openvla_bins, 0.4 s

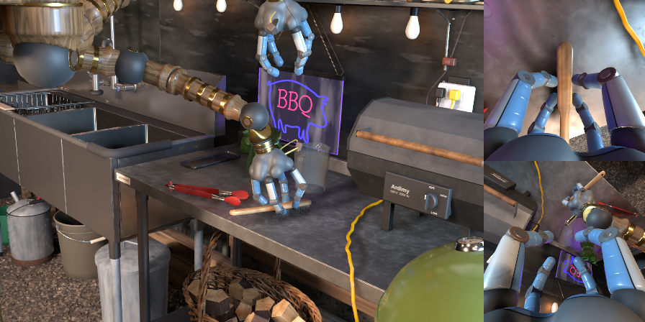R 122 -256 1504, 19 82 54, -52 -39 76, 66, tips 0 -43 179, 42 0 179, 0 42 179, -42 0 179. L 124 132 1673, 32 90 29, 91 -21 -35, 41, tips 0 33 176, 29 -2 175, 1 -28 175, -29 1 175. Camera 637, 3 -96 -29

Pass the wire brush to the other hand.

127 128 129 128 128 128 85 128 128 128 128 128 128 128 128 128 128 128 128 128 123 127 128 128 128 34 128 128 128 128 129 128 128 128 128 128 127 128
